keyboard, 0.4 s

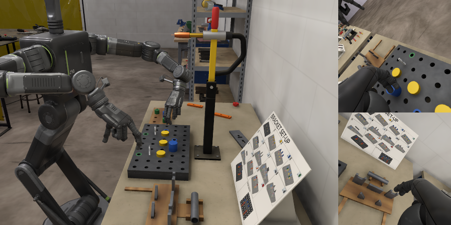R -153 448 820, 0 100 0, 96 0 -27, 96, tips 15 -12 123, 24 105 124, 6 106 125, -10 40 66, -22 39 60. L 12 557 1243, 2 100 -1, 41 0 91, 46, tips 15 -16 125, 24 -77 125, 6 -78 125, -10 -40 66, -21 -39 60. Base. Camera 670, 0 39 92, 100 0 0

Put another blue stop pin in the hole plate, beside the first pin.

L> a10 f15 w110 e6
